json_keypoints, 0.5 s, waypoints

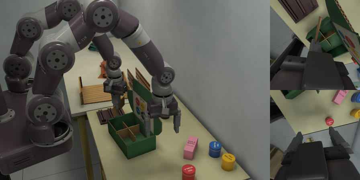R 414 -286 216, -1 0 -100, 94 -33 -1, 94. L 411 62 147, 0 2 -100, 57 -82 -2, 2. Base. Camera -67 -955 821, 44 77 -47, 86 -51 -4
{"right": {"points": [414.9, -286.7, 335.9, 360.5, -267.5, 216.3, 468.1, -304.9, 215.6]}, "left": {"points": [411.1, 60.5, 266.8, 416.7, 53.6, 146.7, 404.4, 71.2, 147.0]}, "base": [0.0, 0.0, 0.000]}

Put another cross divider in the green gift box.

{"right": {"points": [415.4, -286.6, 335.7, 361.0, -267.3, 216.1, 468.7, -304.8, 215.4]}, "left": {"points": [403.2, -52.6, 246.8, 402.3, -61.8, 126.8, 403.0, -41.8, 126.9]}, "base": [1.1, 0.5, 0.000]}
